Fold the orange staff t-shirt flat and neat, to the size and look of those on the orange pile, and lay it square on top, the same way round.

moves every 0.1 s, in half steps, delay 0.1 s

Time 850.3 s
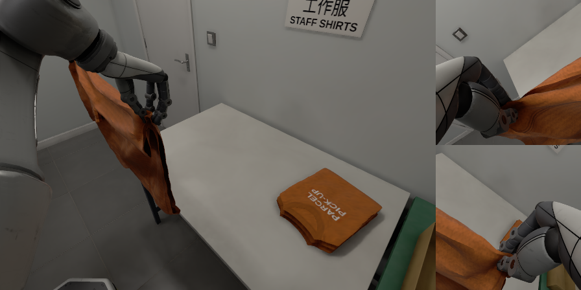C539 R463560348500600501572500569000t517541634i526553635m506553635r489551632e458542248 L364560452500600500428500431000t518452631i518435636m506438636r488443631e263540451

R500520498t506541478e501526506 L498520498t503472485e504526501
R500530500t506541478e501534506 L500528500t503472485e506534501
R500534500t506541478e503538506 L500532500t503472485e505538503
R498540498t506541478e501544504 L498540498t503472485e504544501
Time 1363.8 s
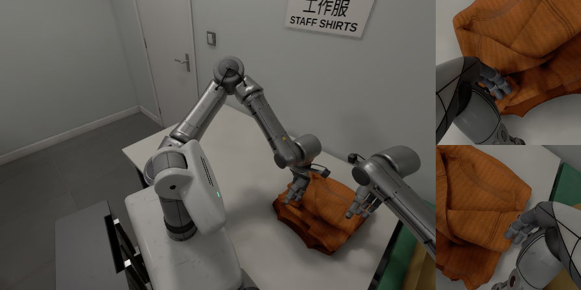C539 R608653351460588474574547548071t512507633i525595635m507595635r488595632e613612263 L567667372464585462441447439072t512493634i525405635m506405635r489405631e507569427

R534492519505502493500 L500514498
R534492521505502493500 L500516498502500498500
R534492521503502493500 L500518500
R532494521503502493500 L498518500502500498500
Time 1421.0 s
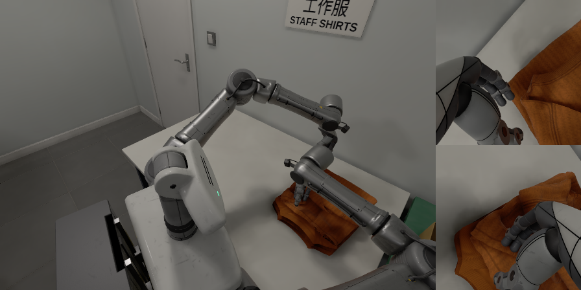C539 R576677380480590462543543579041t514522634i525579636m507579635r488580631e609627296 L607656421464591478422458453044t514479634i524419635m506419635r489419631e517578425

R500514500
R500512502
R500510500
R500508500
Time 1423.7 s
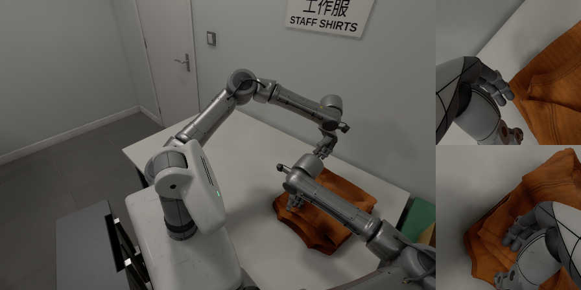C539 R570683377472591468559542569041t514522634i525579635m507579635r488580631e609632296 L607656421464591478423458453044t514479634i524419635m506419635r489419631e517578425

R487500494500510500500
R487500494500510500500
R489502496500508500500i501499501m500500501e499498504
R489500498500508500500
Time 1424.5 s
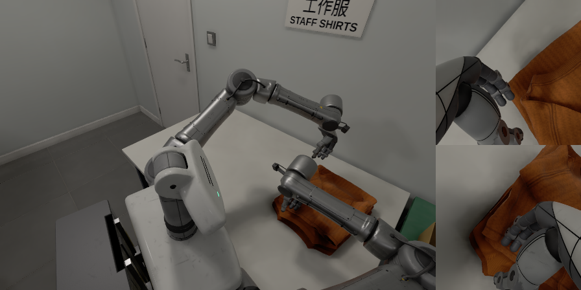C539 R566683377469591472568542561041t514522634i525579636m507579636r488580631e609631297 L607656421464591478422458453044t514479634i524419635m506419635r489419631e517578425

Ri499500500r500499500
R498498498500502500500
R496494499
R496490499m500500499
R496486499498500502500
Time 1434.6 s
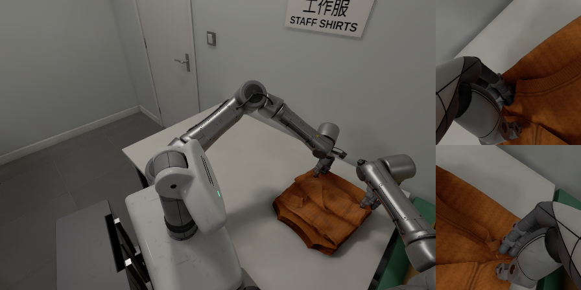C539 R641678375471594481578534552015t516535634i525563635m507568635r489565631e612628284 L612681418473594479426466443021t515470634i525431635m507435635r489434632e525587423

R493500497t501504500i500495500m500495500r500495500 L493500497t501496500i500504500m500505500r500506500
R493500495t501504500i500495500m500495500r500495500 L493500497t501496500i500504500m500505500r500506500
R493500497t501504500i500494500m500495500r500495500 L493500497i500504500m500506500r500506500
R493500497t501504500i500494499m500495500r500495500 L493500497t501496500i500504500m500506499r500506500
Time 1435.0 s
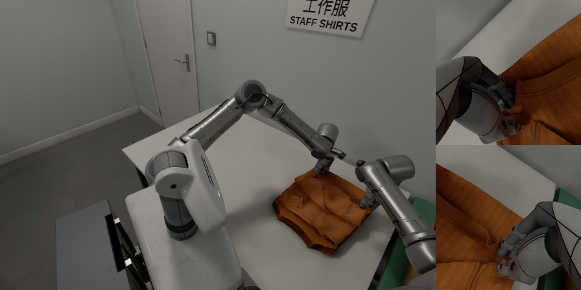C539 R640678374471594481578534552004t517539634i525557636m507562635r489559631e612628283 L612682418473594480425466443012t516466634i525435635m507441636r489441632e525586423

Rt501504500i500494499m500495500r500495500 Lt501496500i500505500m500506499r500506500
Rt501504500m500495500r500495500 L496500499t501496500i500505500m500506499
R496498499t501504500m500495500r500496500 Lt501495500i500505500m500505500
Rt501506500m500495500 Lt501494500i500505500
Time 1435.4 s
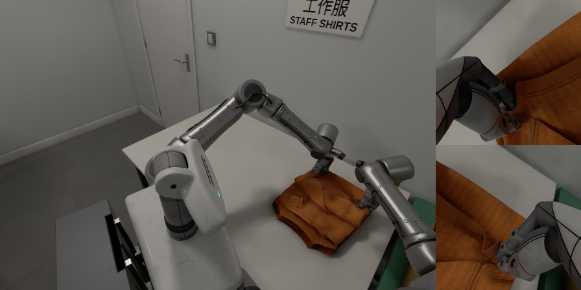C539 R639678374471594481578534552000t517542635i525552635m507557635r489553632e612629283 L611682418473594480426466443004t516464635i525440636m507446636r489448632e524586423

Rt501507500m500495500 Lt501493500i499506500
Rt501508499 Lt501497499i499506499
Rt502518493i497492496m499495497 Lt501494498i499504499
R498496498500500498500t504533484i495483492m499491494 L498496498t503479493i498510496m499507496
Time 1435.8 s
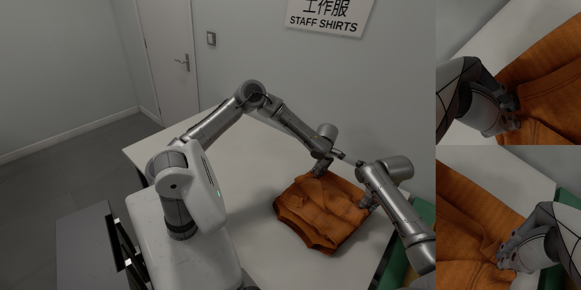C539 R639678374471594481578534552000t517543636i525553635m507553636r489551631e612629282 L611682418473594479426466443002t516464636i525446636m507446637r489448632e524586423

R498492498t506543476i493477488m499488493 L496492499t505464486i497514493m498511494
R498488498t506542476 L496486499t507453477i495520489m498514492e501496494
R498486498t505540477i493475487 L496484499500500498500t506454477
R498484498502500498500t505537478 L495482497502500498500t506454477i493518490
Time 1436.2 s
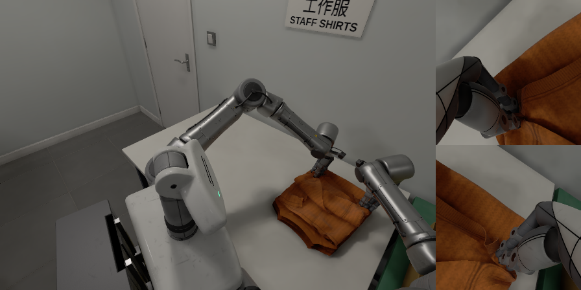C539 R639677374472594481579534552000t519551633i526556636m505544631r489551631e612628282 L611680417473594479426466443000t516462635i526448635m506446637r489448632e524585423

R498482498t505536479 L495480497502500498500t506456477i494521489m499515491
R495480497501500496500t505536479i491474487m500498499 L493478497502500498500t506457477
R495478495t505536479 L493476497501500496500t506457477
R493478495501500496500t505535479 L491476495t506457477i494523488
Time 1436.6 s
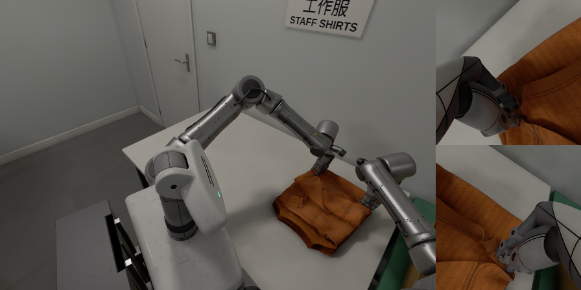C539 R639674373474595482579532552000t519551633i527555636m506542630r489551631e613627281 L611677417475595480425468442000t517460635i525445636m505446637r489448632e523582422

R493478493t505535479 L491478493502500498500t506457477
R493482493502500498500t505535479 L491480495504500497500t506458477
R493484495t505535479 L493482495t506458477
Rt505535479 L495488497t506458477
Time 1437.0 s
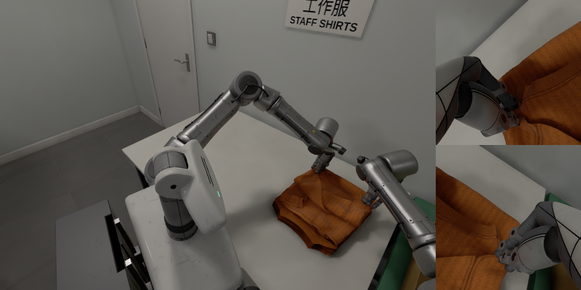C539 R638670372476596483580530552000t519551633i527555636m506542630r489551631e613625280 L609673416477596482424470442000t517460635i525445636m505446637r489448632e520579422

R496494499t499495501i498499499m501512505r500504500 Lt506458477
Lt506458477
Lt506458477
Rt499500500i498494498m501509504 Lt506458477
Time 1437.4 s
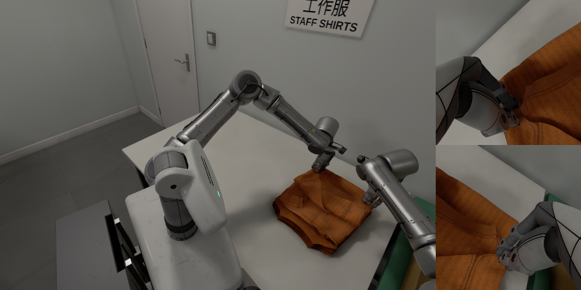C539 R638669372476595483580530552000t518550633i527558637m506546631r489555631e613625279 L609672416477596482424470442000t517460635i525445636m505446637r489448632e520578422

Rt501510496i497490496m500504502 Lt506458477
Rt501506497i498492497m500505502 Lt506458477
Rt500501499i498494498m500506503 Lt506458477
Rt500497500i499496499m500507503 Lt506458477
Rt500499500 Lt506458477
Lt506458477
Lt506458477
R498496500502500498500m500505503 L496496499t506458477
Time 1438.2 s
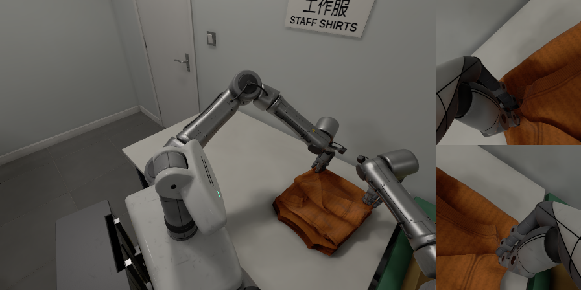C539 R638669372476595483580530552000t518549633i526558637m506549632r489555631e613625279 L609672416476596482424470442000t517460635i525445636m505446637r489448632e520578422

R496490499 L493490497500502498500t506458477
R493484495502498498500 L491482495502502498500t506458477
R488478492502498498500t500499500 L487476494t506458477
R486474492504498497500e501486492 L484474491502500498500t506458477
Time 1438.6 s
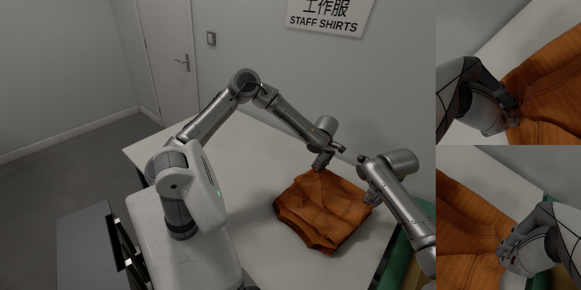C539 R637667372477596484580528553000t518549633i526558637m506550633r489555631e613624278 L608670415477596483424471442000t517460635i525445636m505446637r489448632e519576422

R484474491 L484472489503502495500t506458477e489478494
R484474491504498497500i499497499 L482472489503502495500t506458477e486476492
R482474487503500495500 L480470487503502495500t506458477
R480474487503500495500t500500499m499505502 L477474486t506458478
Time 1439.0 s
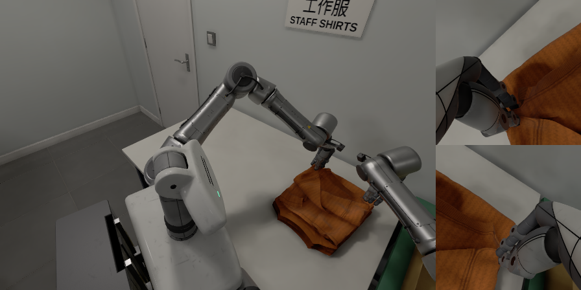C539 R635662370479597486580525555000t518548633i526558636m506550633r489555631e613621275 L605664413480597485422475442000t517459635i525445636m505446637r489448632e515571421

R477476486503500495500 L475476484503502495500t506458478
R477480486503498495500 L473478484503500495500t506458477
R475482484501498496500 L472480480503500495500t506458478
R475484482501500496500m501500501 L472482480t506458478
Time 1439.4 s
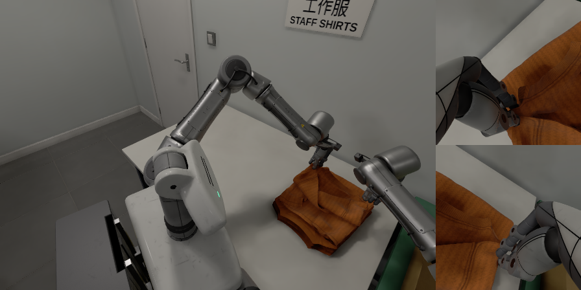C539 R631658367483598488580521556000t518547633i526557636m505555635r489555631e613620270 L601660410483598487421478442000t517459635i526445636m505446637r489448632e510565421

R475486482503500495500 L473484482502500498500t506458478
R475488484m501499500 L473486484503500495500t506458478
R480490487502500498500 L477490484t506458478e490484491
R482494491 L480494489t506458478
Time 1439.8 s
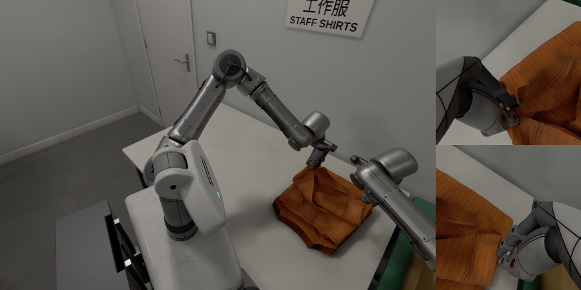C539 R626656364486598490581517556000t518546633i526557636m506555635r489555631e613619266 L596657406486598489421482442000t517459635i526445636m505446637r489448632e506561420

R489496494 L489496494500500500500t506458478
R495498497500500500500 Lt506458478
Lt506458478
Lt506458478
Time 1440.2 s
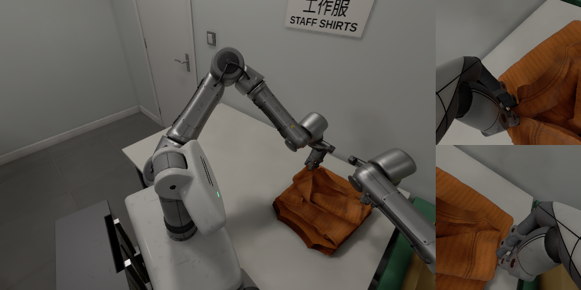C539 R624655363486599491581517556000t518546633i526557636m506554635r489555631e613618265 L594657405486598489421482442000t517459635i526445636m505445637r489448632e504559419

Lt506458478
Lt506458478
Lt506458478
R498498500i499498499 Lt506458478
Lt506458478
Lt506458478
Lt506458478
Lt506458478
Lt506458478
Lt506458478
Lt506458478
R500498502t500501500i500499500m500501500r500501500 Lt506458478
R506498511498502502500t498491502i501509502m501510501r500510501 Lt506458478
R511498518497502505500t496478501i503520501m501519501r500519501 Lt506458478
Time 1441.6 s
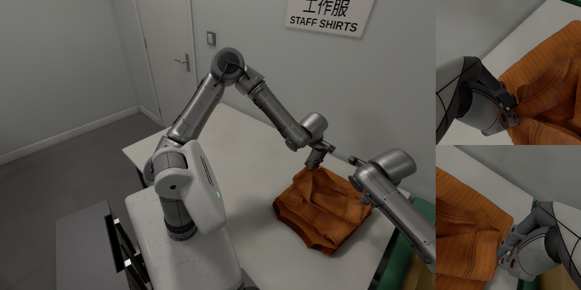C539 R625655363486599491581517556000t518546633i526557636m506555635r489555631e613618265 L594657405486598489421482442000t517459635i526444636m505445637r489448632e504559419

R514500524495502507500t496473500i501523500m500522500r500522500 Lt506459478
R517502526495502507500i499519499m500514499r500515499 Lt506459478
R519502527495502507500t498490500i498510499m500511500r500511499 Lt506458478
R519502527495502507500i498504499m500506500 Lt506458478
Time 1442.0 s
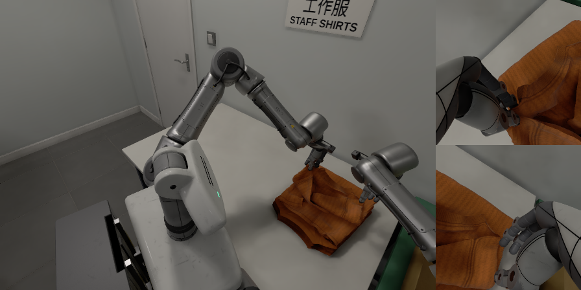C539 R628656367481597488581522554040t514522633i527579637m506576635r489577632e613618271 L594657405486598489421482442000t517459635i526444636m505445637r489448632e504559419

R517504528495502507500 Lt506458478
R517506528495504507500 Lt506459478
R517508528495504507500t500501500m500501500 Lt506459478
R517512526497504507500i500499500 Lt506458478
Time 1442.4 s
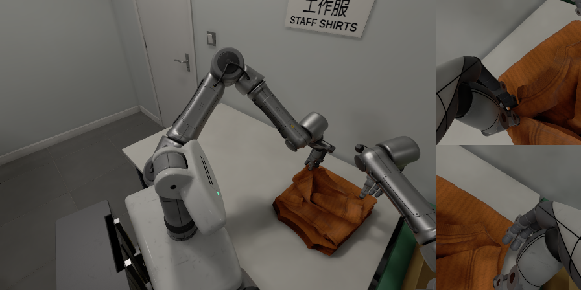C539 R632657373475596484581529552048t513518634i525583636m506582635r488583631e613618280 L594657405486598489421482442000t517459635i526444636m505445637r489448632e504559419

R514518524497504505500 Lt506458478
R514524522497504505500 Lt506458478
R510528521497504505500 Lt506459478
R507530517498504502500 Lt506459478
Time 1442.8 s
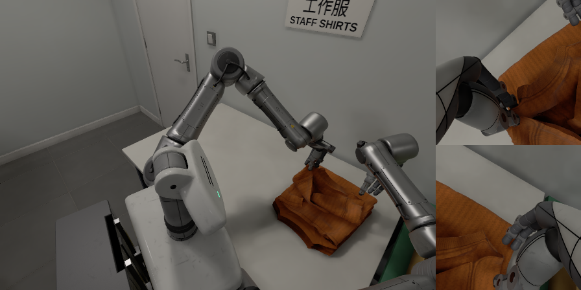C539 R635661378470594482580535548047t513519634i525582636m506582635r488583631e611619288 L594657405486598489421482442000t517459635i526444636m505445637r489448632e504559419

R504528511498504502500e495510519 Lt506458478
R501526504 Lt506458478
R496524501500502500500 Lt506458478
R496526499 Lt506459478
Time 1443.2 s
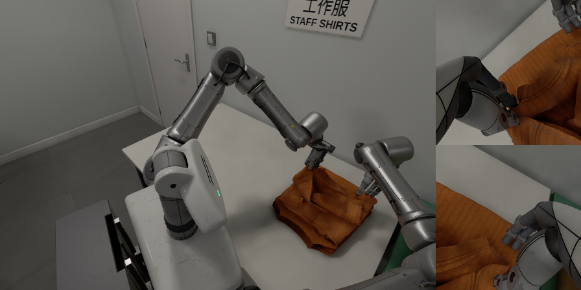C539 R637667381467593481581537546047t513519634i525582636m506583635r488583631e611621291 L594656406486598489421482442000t517459635i526444636m505445637r489448632e505559419

R496522501 Lt506459478
R496520501 Lt506458478
R496518499 Lt506458478
R495516497 Lt506458478
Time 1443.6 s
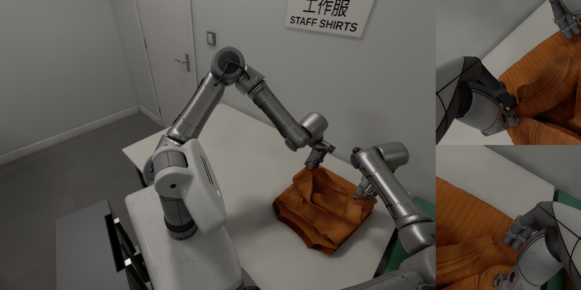C539 R636672381468593482581537545047t513519634i525582636m506583635r488583631e611624291 L594657405486598489421482442000t517459635i526444636m505445637r489448632e505559419

R495514497 Lt506459478
R496510499 Lt506459478
Lt506458478
R498500498 Lt506458478
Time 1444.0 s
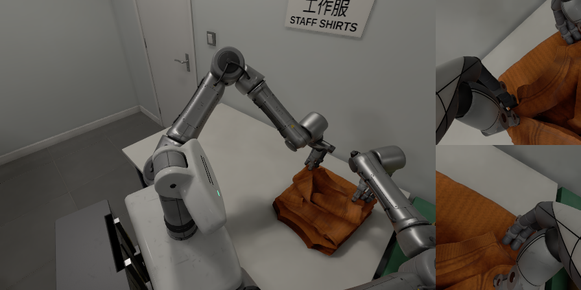C539 R636675381468593482581537545047t513519634i525582636m506583635r488583631e611626291 L594657405486598489421482442000t517459635i526444636m505445637r489448632e505559419

Lt506458478
Lt506459478
Lt506459478
Ri500499500m500499500r500499500 Lt506458478
R498500498502500498500t501504500i500495500m500495500r500496500 Lt506458478
R495502497505500491500t501505500i500494500r500495500 Lt506458478
R493504495506500489500i500494500m500495500r500495500 Lt506459478
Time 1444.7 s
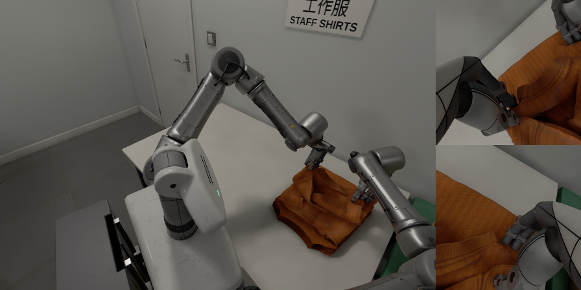C539 R636676381468593482581537546045t514520634i525581636m506581635r488582631e611627290 L594657406486598489421482442000t517459635i526444636m505445637r489448632e505559419

R491504493508500486500t501504500i500494500m500495500r500495500 Lt506459478
R491504495506500487500t501503500i500494500m500495500r500495500 Lt506458478
R491502495506500489500t501503500i500494500m500495500r500495500 Lt506458478
R491502497505500493500t501504500i500494500m500495500r500495500 Lt506458478
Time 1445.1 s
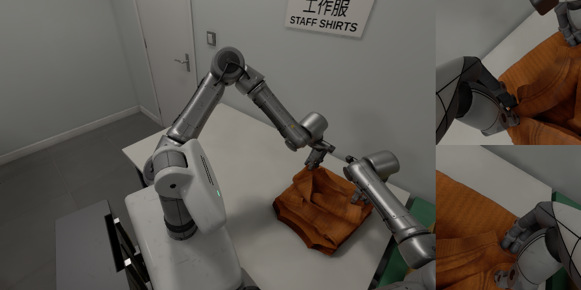C539 R635677380477596487584527547032t514525634i525573636m506574635r489575631e612629285 L594657405486598489421482442000t517459635i526444636m505445637r489448632e505559419

R491502495i500494500m500495500r500495500 Lt506459478
R491502495500500500500t501504500i500494500m500495500r500495500 Lt506459478
R491502495498500502500t501504501i500494500m500495500r500495500 Lt506458478
R493500497i500494500m500495500r500495500 Lt506458478
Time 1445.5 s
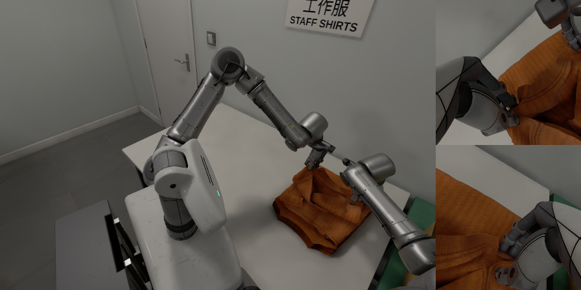C539 R634678379480597489585523548022t515529634i525565636m506568636r489569631e612630283 L594657405486598489421482442000t517459635i526444636m505445637r489448632e505559419

R493500497498500502500t501504500i500494500m500494500r500495500 Lt506458478
R493500495498500502500t501506500i500493500m500494500r500495500 Lt506459478
R493500495t501507500i500493500m500494500r500495500 Lt506459478
R493500495498500502500i500493499m500494500r500495500 Lt506458478
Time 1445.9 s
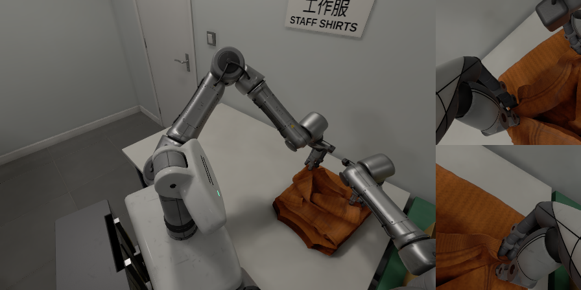C539 R633678379478597487584525547010t516534635i525559636m506562636r489563631e612630283 L594657405486598489421482442000t517459635i526444636m505445637r489448632e505559419

R493500497t501506499i499494498m500494499r500495500 Lt506458478
R493500497498500502500t501507499m500494499r500494500 Lt506458478
Rt501508499m500493499r500494500 Lt506459478
R496498499500500502500t501513496i498494498m500496498r500494500 Lt506459478
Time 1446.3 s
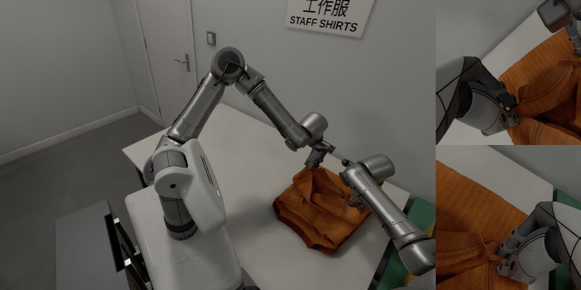C539 R632679378477596486584527547002t516537635i525554635m506557636r489557632e612630283 L594657405486598489421482442000t517459635i526444636m505445637r489448632e505559419

Rt503529488i496485493m499491494 Lt506458478
Rt506542478i493476488m499486491 Lt506458478
R498498498t506543477 Lt506458478
Rt506542478i491480489 Lt506459478
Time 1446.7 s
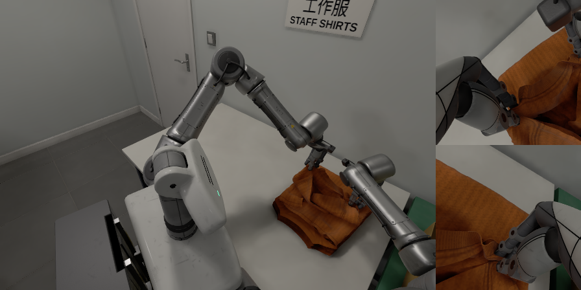C539 R631679378476596487584528547000t517539635i528551635m505557636r489552632e612630283 L594657405486598489421482442000t517459635i526444636m505445637r489448632e505559419

Rt505540479i492478488m503490495 Lt506459478
Rt505539479i492477488 Lt506458478
Rt505539479 Lt506458478
Rt505539479 Lt506458478
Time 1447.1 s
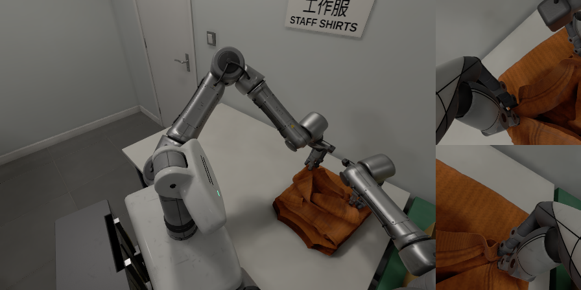C539 R631679378476596487584528547000t517543634i526554636m506553635r489551631e612630283 L594657405486598489421482442000t517459635i526444636m505445637r489448632e505559419

Rt505539479m499488494 Lt506459478
Rt505540479 Lt506459478
R496498499t505540479 Lt506458478
R496494499500498500500t505540479 Lt506458478
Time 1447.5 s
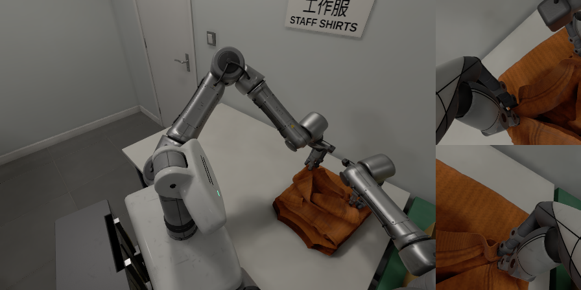C539 R631679378476596487584528547000t517543634i526553636m503552635r489551632e612630283 L594657405486598489421482442000t517459635i526444636m505445637r489448632e505559419

R498490498t505539478m503490494 Lt506458478
R497486496500498498500t505539478 Lt506459478
R497484496500498498500t505539478 Lt506459478
R495480495502498498500t505539478 Lt506458478
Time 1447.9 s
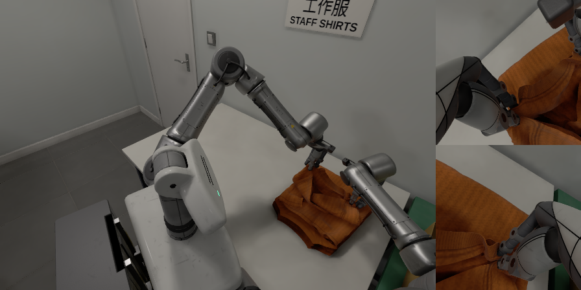C539 R631677378476596486583528548000t517543634i526554636m502551634r488549631e612629283 L594657405486598489421482442000t517459635i526444636m505445637r489448632e505559419

R495478495502496498500t505539478e501486496 Lt506458478
R495476493t505539478 Lt506458478
R494474491500496498500t505539478 Lt506459478
R492470487502496498500t505539478 Lt506459478
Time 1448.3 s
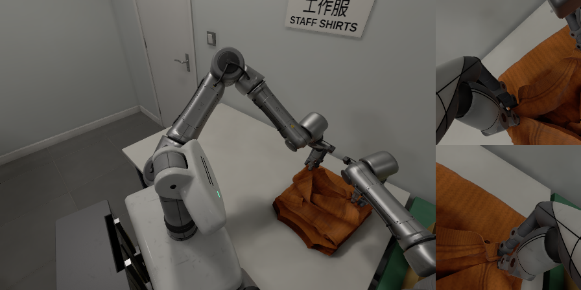C539 R631673377478597486583526550000t517543634i526554636m503551634r488550631e613626281 L594657405486598489421482442000t517459635i526444636m505445637r489448632e504559419

R491468481502496498500t505539478 Lt506458478
R488466478502496498500t505539478 Lt506458478
R486466478502496498500t505539478 Lt506458478
R482470481504498497500t505539478 Lt506459478
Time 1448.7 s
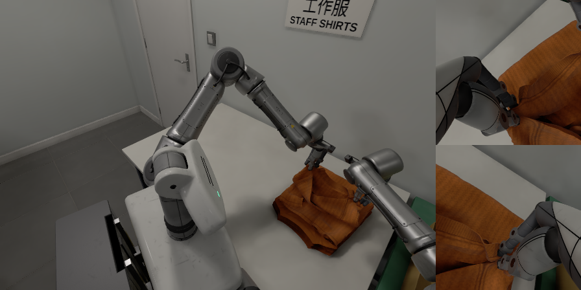C539 R629667373480597487582524553000t517543634i526554636m503551634r488550631e613623277 L594657405486598489421482442000t517459635i526444636m505445637r489448632e504559419

R482474481503498495500t505539478 Lt506459478
R482478481t505539478 Lt506458478
R482480481502498498500t505539478 Lt506458478
R481482483502498498500t505539478 Lt506458478
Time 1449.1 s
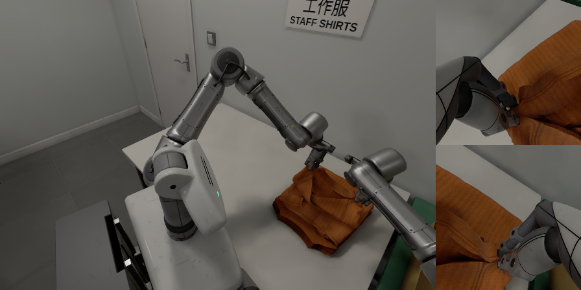C539 R626662369483598488581521554000t517543634i526554636m503551635r488550631e613621272 L594657405486598489421482442000t517459635i526444636m505445637r489448632e504559419

R481484485502498498500t505539478 Lt506459478
R485486486502500498500t505539478 Lt506459478
R486490490502500498500t505539478 Lt506458478
R491494493t505539478 Lt506458478
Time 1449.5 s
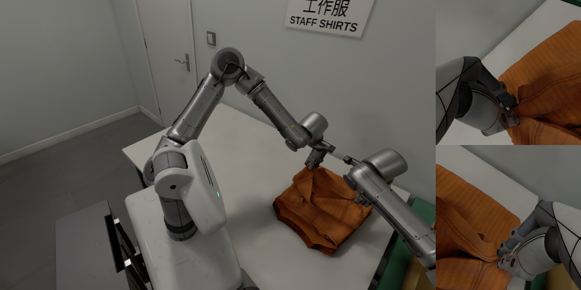C539 R623659366485598490581518555000t517543634i526554636m503551635r488550631e613620268 L594657405486598489421482442000t517459635i526444636m505445637r489448632e504559419

Rt505539478 Lt506458478
Rt505539478 Lt506459478
Rt505539478 Lt506459478
Rt505539478 Lt506458478
Rt505539478 Lt506458478
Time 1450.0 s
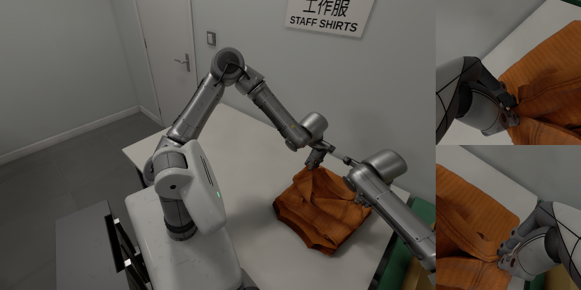C539 R622659365485598490581518556000t517543634i526554636m503551635r488550631e613620267 L594657405486598489421482442000t517459635i526444636m505445637r489448632e504559419

Rt505539478 Lt506458478
Rt505539478 Lt506459478
Rt505539478 Lt506459478
Rt505539478 Lt506458478
Rt505539478 Lt506458478
Rt505539478 Lt506458478 B498500500
Rt505539478 Lt506459478 B488500500
Rt505539478 Lt506459478 B473500500
Rt505539478 L491494495502500498500t506458478 B463500500
Rt505539478 Lt506458478 B464500500
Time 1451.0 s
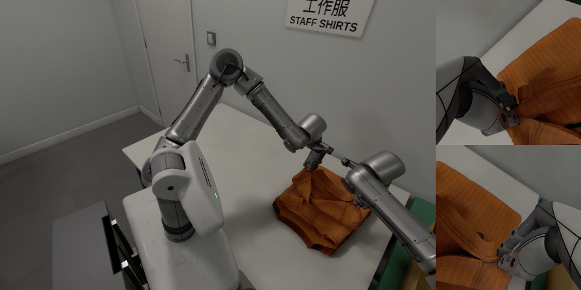C539 R620660364485598490581518555000t517543634i526554636m503551635r488550631e609620265 L591658404485598489421481442000t517459635i526444636m505445637r489448632e500559417

Rt505539478 Lt506458478 B476500500
Rt505539478 Lt506459478
Rt505539478 Lt506459478
Rt505539478 Lt506458478
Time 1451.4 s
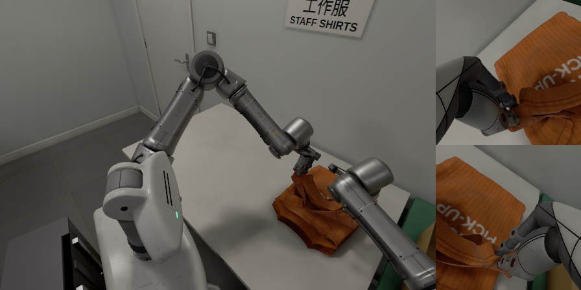C539 R608657356486599490581517556000t517543634i526554636m503551635r488550631e600620259 L580656396487599490420484442000t517459635i526444636m505445637r489448632e492559411

Rt505539478 Lt506458478
Rt505539478 Lt506458478
Rt505539478 Lt506459478
Rt505539478 Lt506459478
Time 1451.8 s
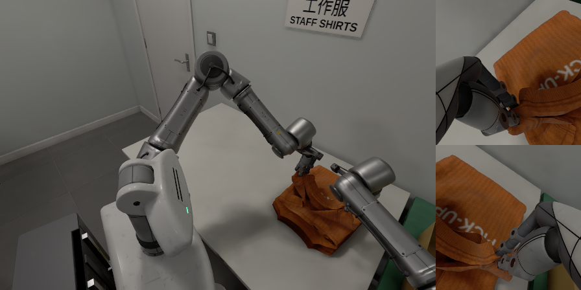C539 R610658357486598490581518556000t517543634i526554636m503551635r488550631e601620259 L582656397486599490420483442000t517459635i526444636m505445637r489448632e492559411

Rt505539478 Lt506459478
Rt505539478 Lt506458478
Rt505539478 Lt506458478
Rt505539478 Lt506458478
